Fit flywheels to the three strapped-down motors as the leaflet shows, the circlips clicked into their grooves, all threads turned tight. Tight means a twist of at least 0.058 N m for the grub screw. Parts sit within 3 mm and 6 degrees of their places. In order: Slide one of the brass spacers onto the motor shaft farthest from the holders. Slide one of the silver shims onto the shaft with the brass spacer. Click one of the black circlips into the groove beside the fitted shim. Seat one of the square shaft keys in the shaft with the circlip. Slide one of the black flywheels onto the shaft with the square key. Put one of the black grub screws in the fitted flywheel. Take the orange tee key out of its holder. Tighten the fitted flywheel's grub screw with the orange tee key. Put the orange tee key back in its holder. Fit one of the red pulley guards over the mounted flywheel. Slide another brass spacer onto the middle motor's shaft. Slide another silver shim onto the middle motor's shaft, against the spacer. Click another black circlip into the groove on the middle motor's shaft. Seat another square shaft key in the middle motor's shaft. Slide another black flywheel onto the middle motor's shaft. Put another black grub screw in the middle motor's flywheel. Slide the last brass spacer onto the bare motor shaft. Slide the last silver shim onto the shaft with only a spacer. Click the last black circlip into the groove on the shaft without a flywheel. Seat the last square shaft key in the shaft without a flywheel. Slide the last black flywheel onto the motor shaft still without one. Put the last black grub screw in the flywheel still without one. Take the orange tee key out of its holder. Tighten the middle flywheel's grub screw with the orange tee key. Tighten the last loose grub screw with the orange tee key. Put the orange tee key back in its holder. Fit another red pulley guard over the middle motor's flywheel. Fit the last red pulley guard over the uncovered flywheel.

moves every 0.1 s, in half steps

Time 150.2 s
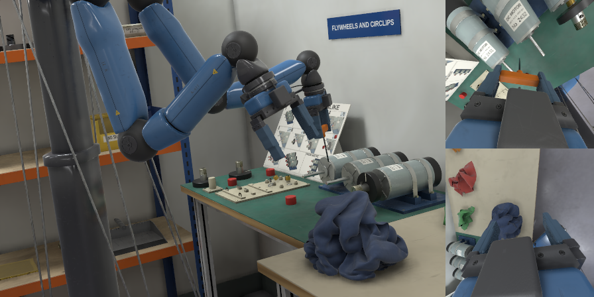C511 R532562556541590484423524440094e447554590 L570587732513599502459507409075e487547713

L436498612498442496500
L432496608498438496500
L428498606498434498500
L421500605496430498500
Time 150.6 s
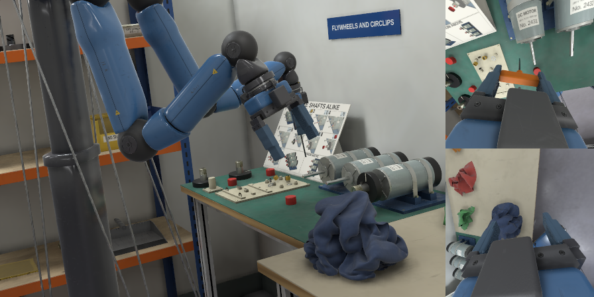C511 R532562556541590484423524440094e447554590 L555587756513599506507505400075e478550718

L417498601494428498500
L413500595494424498500
L409502591494420498500
L405506589494416500500
